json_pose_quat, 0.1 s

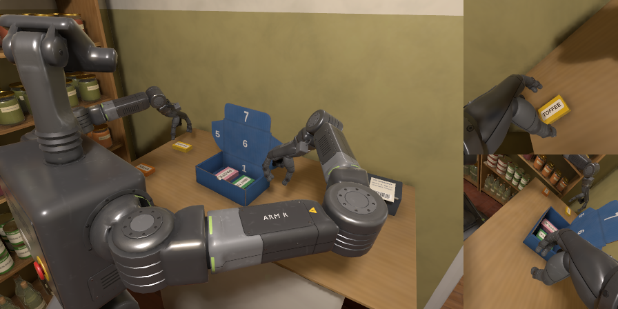R 504 -166 1004, 0 0 -100, -14 99 0, 32, tips 15 23 124, 24 70 125, 6 70 125, -10 41 66, -21 39 60. L 592 411 950, 0 -1 -100, -99 -10 0, 88, tips 15 5 124, 24 -98 126, 6 -98 126, -10 -40 66, -22 -39 59. Base. Camera -101 -500 1469, 66 57 -49, 66 -75 1
{"right": {"position": [0.504, -0.166, 1.004], "rotation": [0.002, 0.069, -0.998, 0.001], "gripper": 0.032, "thumb": [0.015, 0.023, 0.124], "index": [0.024, 0.070, 0.125], "middle": [0.006, 0.070, 0.125], "ring": [-0.010, 0.041, 0.066], "little": [-0.021, 0.039, 0.060]}, "left": {"position": [0.592, 0.411, 0.950], "rotation": [0.005, 0.742, -0.670, 0.004], "gripper": 0.088, "thumb": [0.015, 0.005, 0.124], "index": [0.024, -0.098, 0.126], "middle": [0.006, -0.098, 0.126], "ring": [-0.010, -0.040, 0.066], "little": [-0.022, -0.039, 0.059]}, "base": [0.000, 0.000, 0.000]}

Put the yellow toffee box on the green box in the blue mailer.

{"right": {"position": [0.503, -0.166, 1.004]}, "left": {"position": [0.600, 0.422, 0.946], "rotation": [0.002, 0.769, -0.639, 0.002], "little": [-0.021, -0.039, 0.059]}}
